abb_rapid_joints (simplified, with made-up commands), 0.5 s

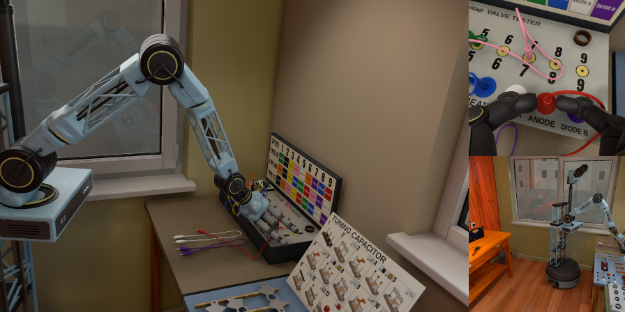R joints -2 45 12 111 -23 -17 89, 819 223 866, 59 34 -73, 54 -84 4, 22, tips 0 -24 158, 30 124 157, 0 22 160, -30 124 157. Torso joints 501. Base. Camera 608 -1118 1631, 4 93 -35, 100 -2 8
MoveAbsJ [-2.5,44.8,12.1,111.2,-22.7,-16.9,88.7], v10, fine, tool0;
g_MoveTo 22.5;
Set_thumb [0.0,-24.2,157.7];
Set_index [30.3,124.5,157.1];
Set_middle [0.0,21.5,159.9];
Set_ring [-30.3,124.3,156.8];
Set_torso [500.8];
Set_base [0.0,0.0,0.0];

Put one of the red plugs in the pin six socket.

MoveAbsJ [-16.8,45.2,0.8,96.6,-13.0,20.6,103.4], v150, fine, tool0;
g_MoveTo 22.3;
Set_thumb [0.0,-24.1,157.6];
Set_index [30.3,125.3,156.4];
Set_middle [0.0,21.4,159.9];
Set_ring [-30.3,124.1,157.4];
